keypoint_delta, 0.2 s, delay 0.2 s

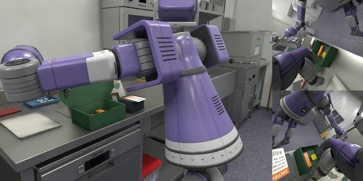R -92 232 1199, -27 95 -12, -12 -15 -98, 58, tips 15 11 124, 21 83 125, 4 83 125, -13 84 122. L -342 268 904, -25 89 37, -83 0 -56, 54, tips 15 -14 124, 21 -83 125, 4 -83 125, -13 -84 122. Base. Camera 1344, 0 26 97, 100 -1 0

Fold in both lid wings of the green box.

R442498509488501490527500482i500500500m500500500r500500500 L479467541534515514560506479t500503500i500501500m500500500r500500500 B500500500
